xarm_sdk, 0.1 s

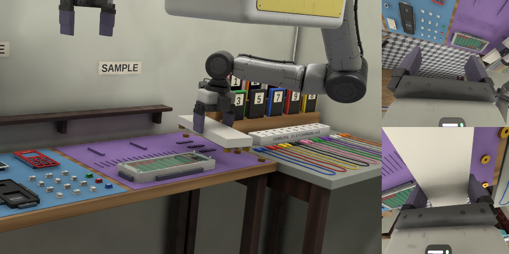R 350 -333 85, 3 -1 -100, -27 -96 0, 84. L 420 51 333, 0 0 -100, 0 -100 0, 94. Base. Camera -563 778 405, 65 -73 -22, -73 -68 9
right.set_servo_cartesian([349.6, -332.8, 85.2, -179.9, -1.9, -15.6])
right.set_gripper_position(757)
left.set_servo_cartesian([419.8, 51.4, 332.8, -180.0, 0.0, 0.0])
left.set_gripper_position(850)
base.move(0.0, 0.0, 0.0)

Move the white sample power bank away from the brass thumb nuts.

right.set_servo_cartesian([378.7, -302.9, 90.1, -179.6, -1.6, -29.8])
right.set_gripper_position(668)
left.set_servo_cartesian([420.2, 51.3, 332.8, -180.0, 0.0, 0.0])
base.move(0.0, 0.1, 0.0)
